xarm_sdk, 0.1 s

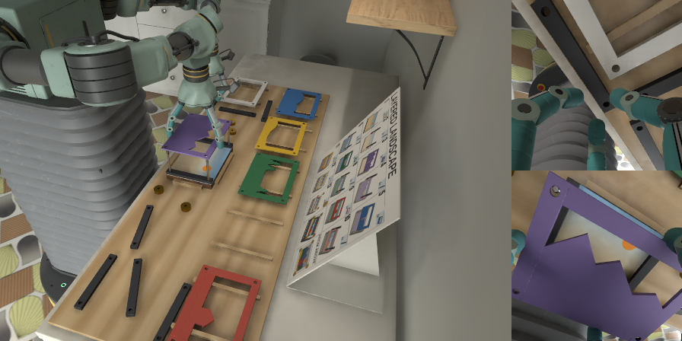R 429 -9 936, 0 -1 -100, -1 -100 1, 139, tips 0 -79 147, 68 36 147, -68 36 147. L 342 281 860, 1 0 -100, 100 -1 1, 30, tips 0 23 146, 20 -12 147, -20 -12 146. Base. Camera 770 -735 1499, -19 73 -66, 96 28 3
right.set_servo_cartesian([429.1, -8.8, 935.8, 179.6, 0.1, -0.7])
right.set_gripper_position(831)
right.move_thumb(0.0, -78.6, 146.8)
right.move_index(67.8, 36.1, 147.2)
right.move_middle(-67.9, 36.2, 147.1)
left.set_servo_cartesian([341.8, 281.2, 859.9, 179.7, 0.2, 89.7])
left.set_gripper_position(178)
left.move_thumb(0.0, 22.8, 146.2)
left.move_index(19.7, -11.6, 146.7)
left.move_middle(-19.9, -11.5, 146.4)
base.move(0.0, 0.0, 0.0)

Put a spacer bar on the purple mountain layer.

right.set_servo_cartesian([428.9, -7.6, 934.8, 179.6, 0.1, -0.6])
right.set_gripper_position(741)
right.move_thumb(0.0, -75.1, 147.6)
right.move_index(48.8, 31.9, 151.2)
right.move_middle(-49.0, 32.1, 151.1)
left.set_servo_cartesian([341.5, 281.6, 858.2, 179.7, 0.3, 89.9])
left.set_gripper_position(182)
left.move_thumb(0.0, 22.8, 146.3)
left.move_index(19.8, -11.6, 146.6)
left.move_middle(-20.4, -11.7, 146.3)
